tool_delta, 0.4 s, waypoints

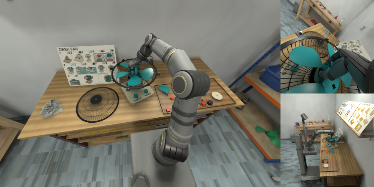R -40 413 479, 2 100 -5, -100 2 -1, 14, tips 13 21 104, 13 57 105, 6 38 57. Base. Head -9 53. Camera 607, 0 79 61, 100 0 0

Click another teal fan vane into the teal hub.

R501499485500500500499t500500500i500500500m500500503
